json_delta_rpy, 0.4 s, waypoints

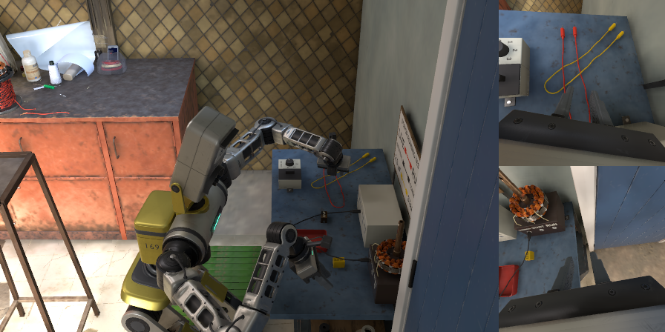R 460 -167 970, 55 15 -82, 26 -97 0, 31. L 434 466 875, 7 57 -82, 99 -12 0, 31. Base. Camera 521 -1236 2090, -19 80 -57, 98 21 -4

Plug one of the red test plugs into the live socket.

{"right": {"position": {"x": 0.1, "y": 0.0, "z": 0.0}}, "left": {"position": {"x": -42.1, "y": 152.3, "z": -22.0}, "rotation": {"roll": 1.5, "pitch": -0.2, "yaw": 28.0}}, "base": {"forward": 0.2, "left": 0.0, "turn_left": 0.0}}
